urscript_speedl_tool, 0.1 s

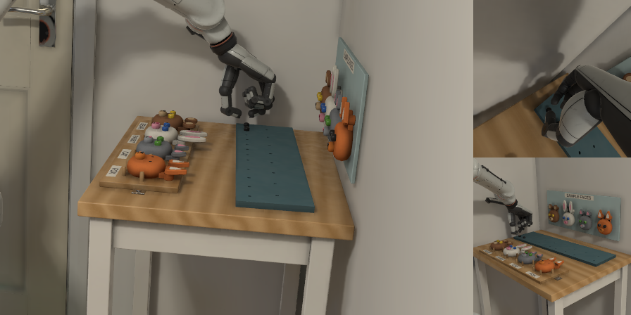R 56 441 1871, 0 100 0, 92 0 40, 6, tips 24 47 155, 25 87 157, 9 61 106, -14 57 93, -30 56 85. Base. Camera 460, 2 28 96, 100 -8 0

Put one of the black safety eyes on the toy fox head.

speedl(in_tool([-0.012, 0.028, 0.030, 0.00, 0.00, 0.00]), a=5)
rq_move(244)
set_thumb([0.000, 0.000, 0.000])
set_index([0.000, 0.000, 0.000])
set_middle([0.000, 0.000, 0.000])
set_ring([0.000, 0.000, 0.000])
set_little([0.000, 0.000, 0.000])
set_base([0.000, 0.000, 0.00])
